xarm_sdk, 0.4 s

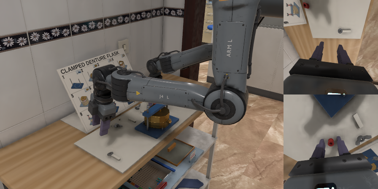R 487 -139 23, 0 -1 -100, 50 87 -1, 40. L 414 300 141, 24 0 -97, -94 26 -23, 46. Base. Camera -168 791 633, 56 -70 -44, -78 -62 -1
right.set_servo_cartesian([486.9, -139.0, 22.8, -179.7, 0.1, 150.1])
right.set_gripper_position(362)
left.set_servo_cartesian([413.6, 300.5, 140.6, -166.4, 3.7, -104.4])
left.set_gripper_position(412)
base.move(0.0, 0.0, 0.0)

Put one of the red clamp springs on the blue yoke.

right.set_servo_cartesian([486.9, -139.2, 23.0, -179.7, 0.1, 150.1])
right.set_gripper_position(0)
left.set_servo_cartesian([413.7, 300.4, 140.6, -166.4, 3.7, -104.4])
base.move(-0.1, 0.1, 0.0)
